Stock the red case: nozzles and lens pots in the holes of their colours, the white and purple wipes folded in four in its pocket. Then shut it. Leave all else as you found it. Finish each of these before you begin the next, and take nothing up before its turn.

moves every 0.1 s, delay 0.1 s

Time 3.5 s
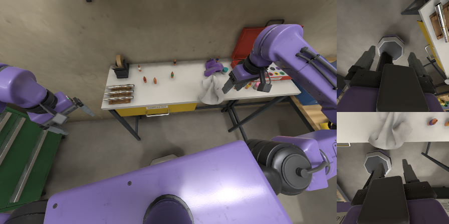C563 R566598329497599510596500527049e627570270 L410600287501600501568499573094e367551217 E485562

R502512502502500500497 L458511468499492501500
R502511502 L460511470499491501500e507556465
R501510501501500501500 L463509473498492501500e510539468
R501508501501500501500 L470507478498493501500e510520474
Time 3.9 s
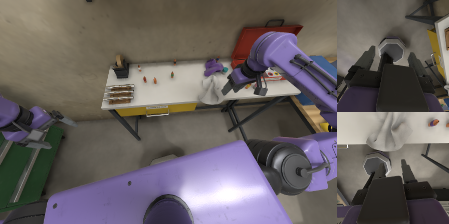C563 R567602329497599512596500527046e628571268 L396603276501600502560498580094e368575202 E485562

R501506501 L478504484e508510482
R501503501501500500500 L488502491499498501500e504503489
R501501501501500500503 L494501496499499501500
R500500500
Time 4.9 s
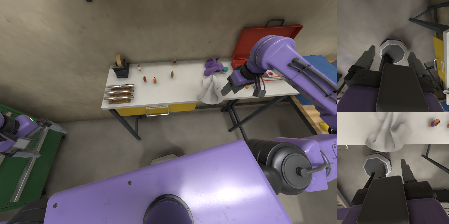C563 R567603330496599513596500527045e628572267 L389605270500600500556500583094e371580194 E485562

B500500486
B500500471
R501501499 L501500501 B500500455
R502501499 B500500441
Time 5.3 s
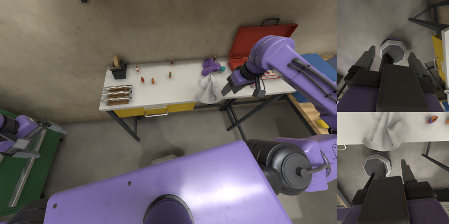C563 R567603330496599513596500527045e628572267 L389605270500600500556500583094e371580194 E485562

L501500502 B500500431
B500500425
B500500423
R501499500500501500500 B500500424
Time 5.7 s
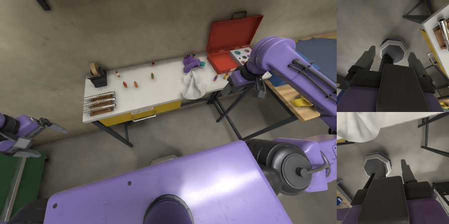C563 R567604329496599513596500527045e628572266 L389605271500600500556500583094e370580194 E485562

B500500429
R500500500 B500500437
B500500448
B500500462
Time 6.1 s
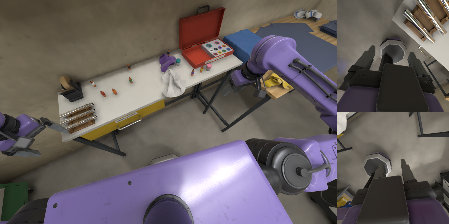C563 R567604329496599513596500527045e628572266 L389605271500600500556500583094e370580194 E485562

L499500499 B500500478
R499499500 B503500493
R498499501500499500500 L499500498 B512500500
B526500502
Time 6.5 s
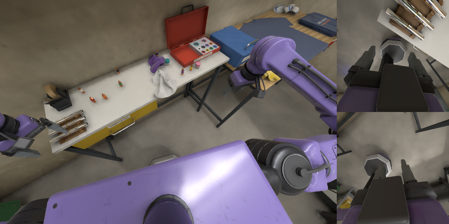C563 R567604329496599514596500527045e628572267 L389605271500600500556500583094e370580195 E485562

B540500501
B552500500
B560500500
B564500500
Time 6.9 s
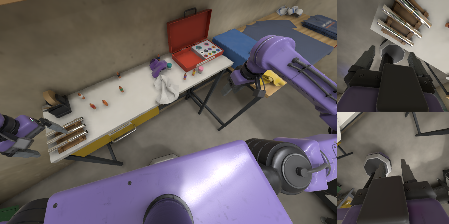C563 R567603330496599514596500527045e628572267 L389605270500600500556500583094e371580194 E485562

B564500500
R500500499 B561500500
B554500500
B544500500
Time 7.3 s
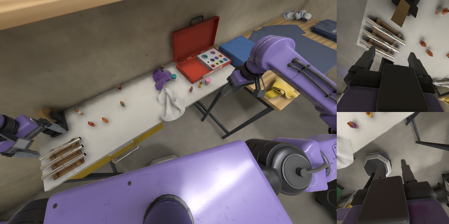C563 R567604330496599513596500527045e628572266 L389605270500600500556500583094e371580194 E485562

B530500500
B515500500
B504500507
B499500521
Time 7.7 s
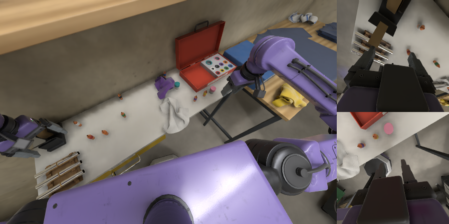C563 R567604329496599513596500527045e628572265 L389605270500600499556500583094e371580193 E485562

R500499499 L500499498 B499500541
B499500556
R498500502 L498501500 B500500566
R498500501 B500500570
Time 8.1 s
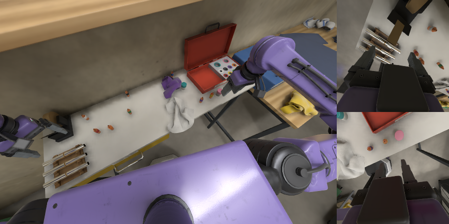C563 R567604330496599514596500527045e628572267 L389605270500600500556500583094e370580194 E485562

B500500568
B500500559
B500500545
R501500500 B500500528
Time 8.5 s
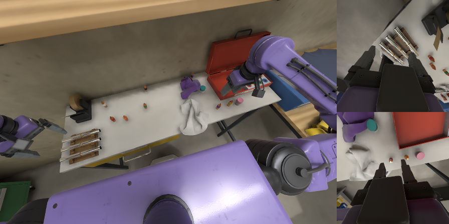C563 R567603330496599513596500527045e628572267 L389605270500600500556500583094e371581194 E485562

R502500499 L501499501
L501499501
hold
hold
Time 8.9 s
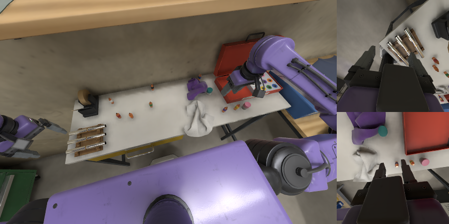C563 R567604330496599513596500527045e628572267 L389605270500600500556500583094e371580194 E485562

R500500500
hold
hold
L501500500
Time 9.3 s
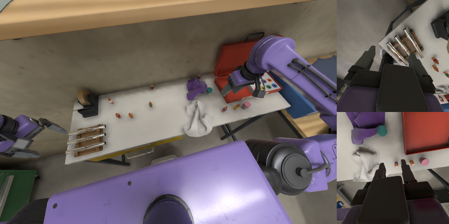C563 R567604330496599513596500527045e628572267 L389605270500600500556500583094e371580194 E485562

hold
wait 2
E495497
E474484
E445466
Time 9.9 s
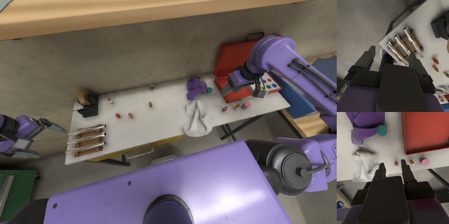C563 R567604330496599513596500528045e628572267 L389605270500600500556500583094e371580194 E485562

E420451
E414448
E432459
hold
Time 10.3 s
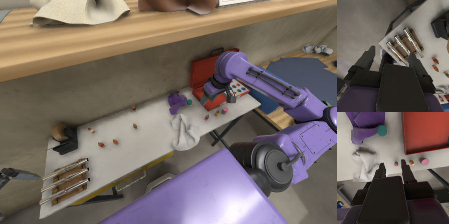C554 R539607341493599512586500551045e614575296 L382608238500600500533500594094e384583160 E470553

hold
hold
hold
hold
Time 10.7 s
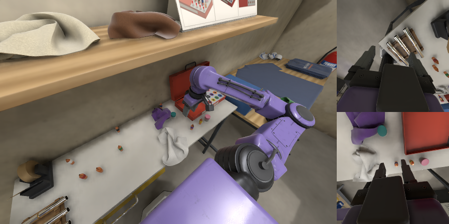C549 R523609344491599511578500563045e604577310 L382610221500600500520500598094e395585144 E462548

hold
R501501499500500500503
R505508497
R510517494501500501496
R516526491502500501500
R519530489502500502500
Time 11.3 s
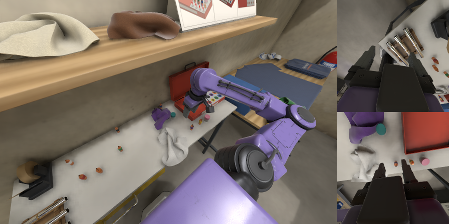C549 R525611344491599511578500563042e606578308 L382610221500600500520500598094e395585143 E462548

R518527490
R513521492501500501500
R507511496
hold
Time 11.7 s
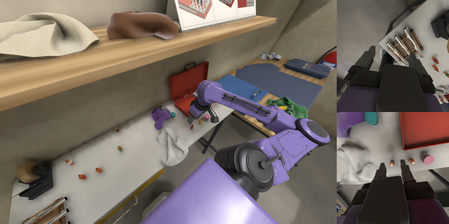C549 R531621340489599513578500563042e610583297 L382610221500600500520500598094e395585143 E462548

hold
hold
R499506499499500499503
R498512498498500498497
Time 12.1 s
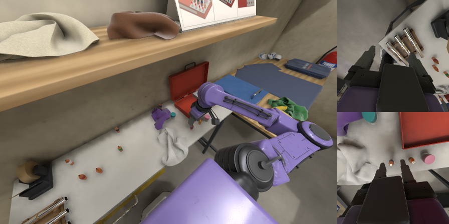C549 R531622340489598513578500563044e611584295 L382610221500600500520500598094e395585143 E462548

R497520498497500497500
R497523498497500497497
R498525499
R499523499
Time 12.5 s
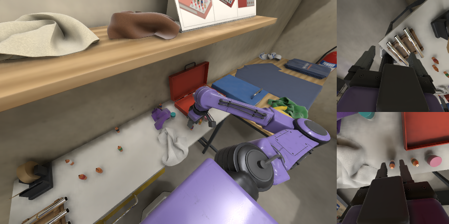C549 R531629339492599510578500563037e610583297 L382610221500600500520500598094e395585143 E462548

R500519500
R500513500
R500507500
hold
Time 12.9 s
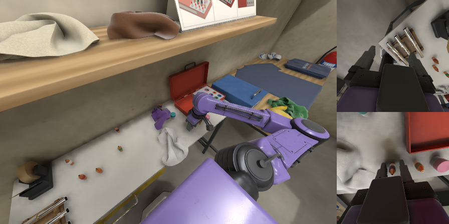C549 R530635339493599510578499563037e610583298 L382610221500600500520500598094e395585143 E462548

hold
hold
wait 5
R500497499499500500495
R500494499499501500491
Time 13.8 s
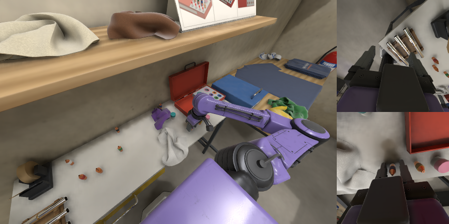C549 R530636339493599510578500563037e610583298 L382610221500600500520500598094e395585143 E462548

R500491498
R500492498
R500494499
hold
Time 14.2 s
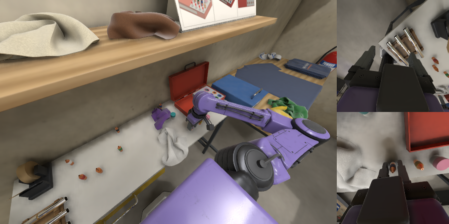C549 R530633339493599509578500562028e610583298 L382610221500600500520500598094e395585143 E462548

hold
hold
R500500499500500500472
hold
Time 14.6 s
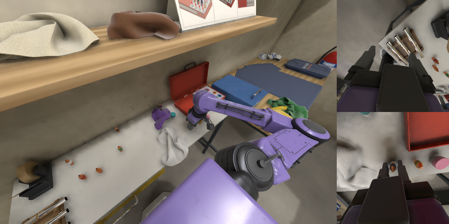C549 R530632339493599509578500562028e610583298 L382610221500600500520500598094e395585143 E462548

hold
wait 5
R500489500
R500477501
R501462502500499501500
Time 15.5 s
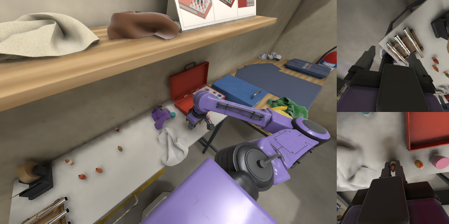C549 R530632338493599509578500562016e610583298 L382610221500600500520500598094e395585143 E462548

R503455505
R510459516500500500500
R518470529500502499500
R525484541500503500500
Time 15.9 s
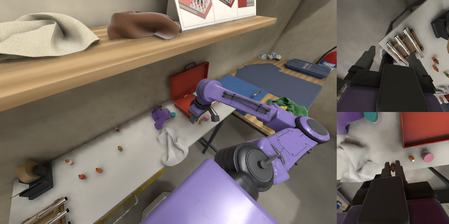C549 R532618340492599509578501563016e610581299 L382610221500600500520500598094e395585143 E462548

R529494546500504500500
R530498547
R530500547501503499500
R530499547501503499500
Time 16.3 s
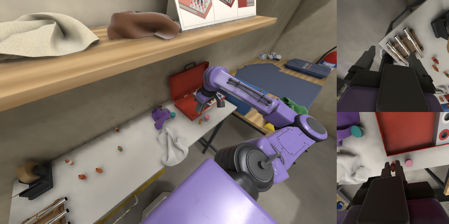C549 R541613356492599509580501560016e609581301 L382610221500600500520500598094e395585143 E462548

R530500547501504499500
R530500547501504500500
R530500547501504500500
R530499548501504500500
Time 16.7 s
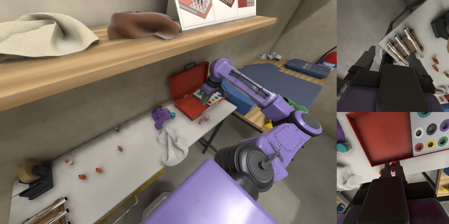C549 R551613372493599509583501556016e607580305 L382610221500600500520500598094e395585143 E462548

R530499548
R530500548501503499500
R530500547501503499500
R530500547501504499500
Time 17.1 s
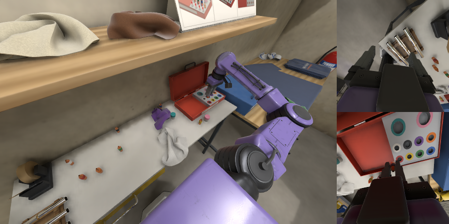C549 R562613389493599509585501553016e603577311 L382610221500600500520500598094e395585143 E462548

R529501546501504500500
R524509538
R518519528501502499500
R510524516
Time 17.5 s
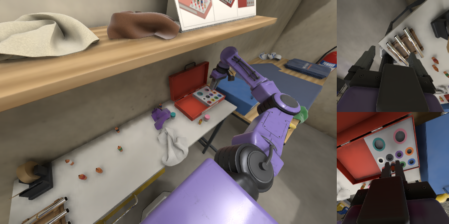C549 R571614405492599509587502549016e596573320 L382610221500600500520500598094e395585143 E462548

R505521507
R501513502
R500506499501500500500
hold
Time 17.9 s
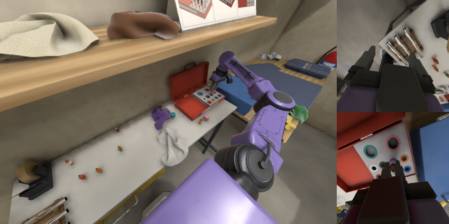C549 R574621410494599510587501549016e594573322 L382610221500600500520500598094e395585143 E462548

hold
R500500500
hold
hold
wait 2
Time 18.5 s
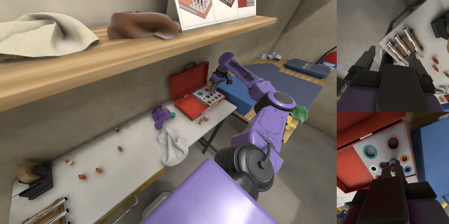C549 R574622409494599511587501549016e594573322 L382610221500600500520500598094e395585143 E462548

R500501500
R500502500
R501504499500501499500
R501505499
R501506499
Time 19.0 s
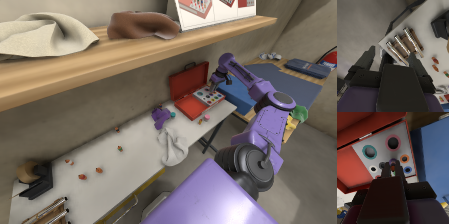C549 R574623409494599511588500548016e594573322 L382610221500600500520500598094e395585143 E462548

R501507499
R500507499
R500507499
R500506500
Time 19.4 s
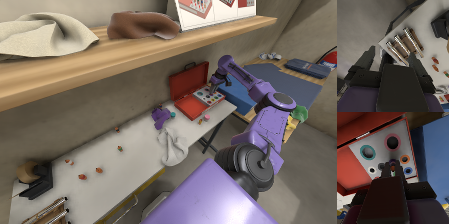C549 R574625409495599511588500548016e595574321 L382610221500600500520500598094e395585143 E462548

R500506500
R500506500
R500506500
R500505500
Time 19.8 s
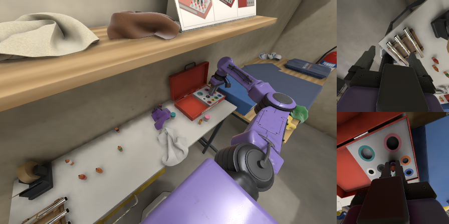C549 R574628409495599511588500548016e595574321 L382610221500600500520500598094e395585143 E462548

R500504500
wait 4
R500502500
hold
R500503500
R500504500
hold
hold
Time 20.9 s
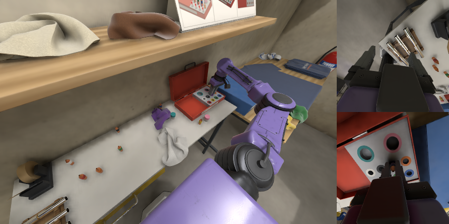C549 R574629409495599511588499548016e595574322 L382610221500600500520500598094e395585144 E462548

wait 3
R500502500
R500500500500500500515
R500500500500500500510
hold
hold
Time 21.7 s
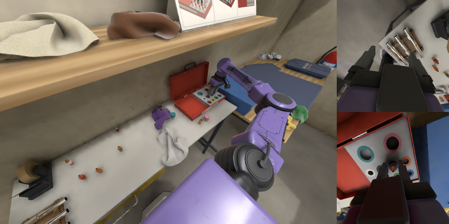C549 R574629409495599511588499548026e595574321 L382610220500600500520500598094e395585143 E462548

R500498500
R500495500
R500491500
R500484500
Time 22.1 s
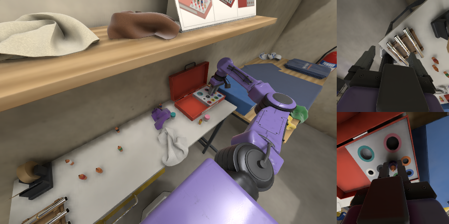C549 R574628409495599511588499548026e595574321 L382610221500600500520500598094e395585143 E462548

R500477500
R500470500
R500468500
R500476500
